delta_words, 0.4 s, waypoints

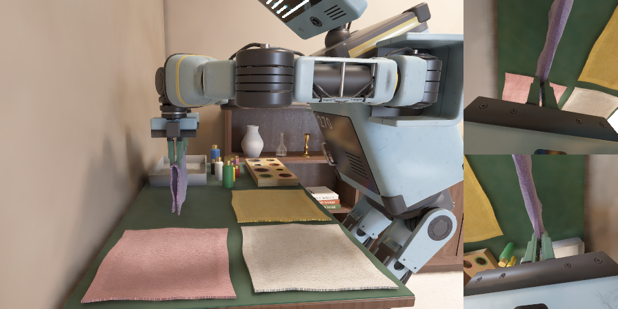R -158 182 915, 0 100 0, -100 0 -8, 6. L -145 182 741, 0 100 0, 100 0 9, 6. Base. Camera 338, 0 21 98, 100 0 0

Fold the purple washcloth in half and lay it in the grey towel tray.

R up 34 tipaway 0 open 1 L up 36 tipaway 0 open 1
